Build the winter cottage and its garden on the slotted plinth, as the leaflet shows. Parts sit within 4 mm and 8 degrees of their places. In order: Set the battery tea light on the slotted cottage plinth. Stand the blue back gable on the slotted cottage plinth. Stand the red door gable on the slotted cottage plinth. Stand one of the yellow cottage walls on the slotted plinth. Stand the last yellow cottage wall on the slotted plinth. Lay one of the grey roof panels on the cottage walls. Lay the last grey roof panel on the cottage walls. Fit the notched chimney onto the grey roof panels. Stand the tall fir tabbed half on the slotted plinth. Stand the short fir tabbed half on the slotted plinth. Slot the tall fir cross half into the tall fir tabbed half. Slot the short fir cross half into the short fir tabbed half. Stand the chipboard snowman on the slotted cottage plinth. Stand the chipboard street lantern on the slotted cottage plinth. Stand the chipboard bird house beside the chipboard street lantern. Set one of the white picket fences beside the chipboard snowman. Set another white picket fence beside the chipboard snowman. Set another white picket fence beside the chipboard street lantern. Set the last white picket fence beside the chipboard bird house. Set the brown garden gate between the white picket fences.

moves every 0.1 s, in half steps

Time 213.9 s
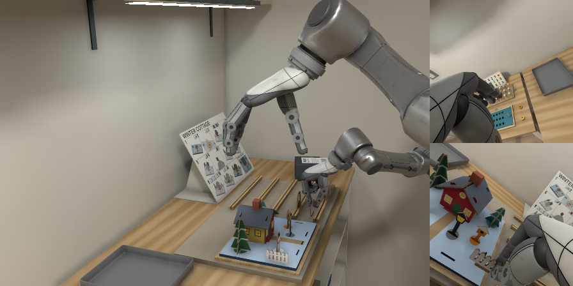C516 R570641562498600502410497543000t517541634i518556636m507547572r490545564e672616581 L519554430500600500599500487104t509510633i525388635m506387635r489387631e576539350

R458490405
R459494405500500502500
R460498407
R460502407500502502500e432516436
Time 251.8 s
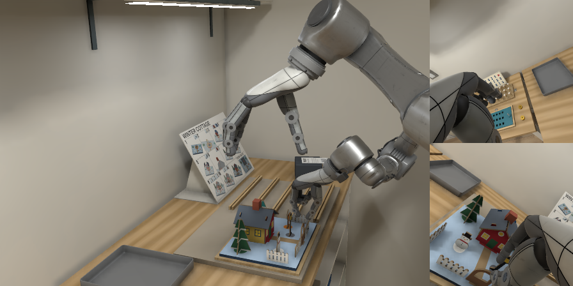C516 R557634532491600504411491545005t516535634i517566635m507547580r489543571e642614580 L519554430500600500599500487104t509510633i525388635m506387635r489387631e576539350

R519422512t499494500i499506500e479490507
R527426518t499493500i500508500e486490511
R529440520e493490512
R527458518i500503500e496492511
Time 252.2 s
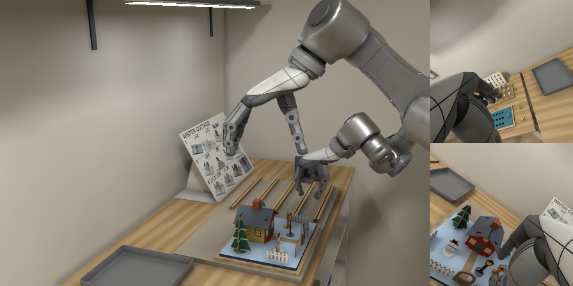C516 R562620535491600503411491545016t515528634i517573635m507547580r489543571e639612582 L519554430500600500599500487104t509510633i525388635m506387635r489387631e576539350

R515476513
hold
hold
R502500500
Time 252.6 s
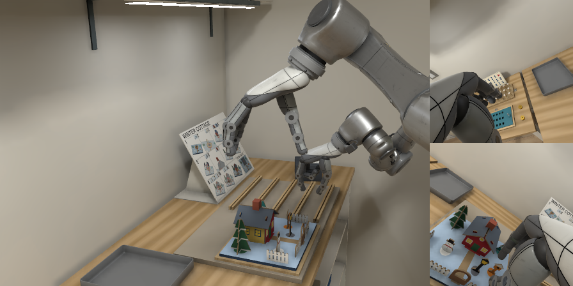C516 R563618536492600504411491545016t515528634i517574635m507547580r489543571e639611583 L519554430500600500599500487104t509510633i525388635m506387635r489387631e576539350

hold
hold
hold
hold
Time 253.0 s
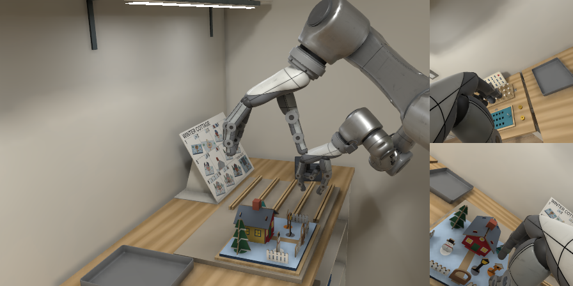C516 R563618536492600504411491545016t515528634i517574635m507547580r489543571e639611583 L519554430500600500599500487104t509510633i525388635m506387635r489387631e576539350

hold
hold
hold
hold
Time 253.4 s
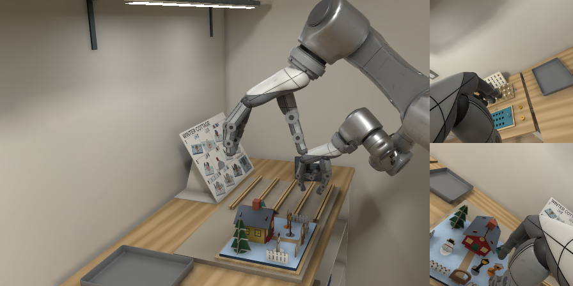C516 R563618536492600504411491545016t515528634i517574635m507547580r489543571e639611583 L519554430500600500599500487104t509510633i525388635m506387635r489387631e576539350

done
